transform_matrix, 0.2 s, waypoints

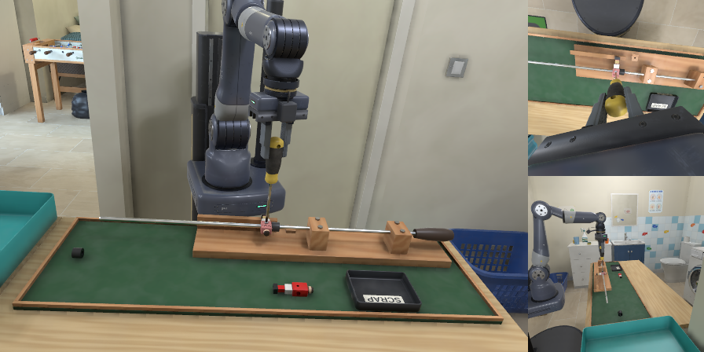R 474 -1 1035, -1 0 -100, -15 99 0, 31. Base. Camera 1200 -271 1332, -86 30 -42, 29 95 8
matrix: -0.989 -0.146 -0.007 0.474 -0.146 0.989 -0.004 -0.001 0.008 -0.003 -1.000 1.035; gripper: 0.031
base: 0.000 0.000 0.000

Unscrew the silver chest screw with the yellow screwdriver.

matrix: -0.989 -0.146 -0.009 0.474 -0.146 0.989 -0.003 -0.001 0.010 -0.001 -1.000 1.033; gripper: 0.021
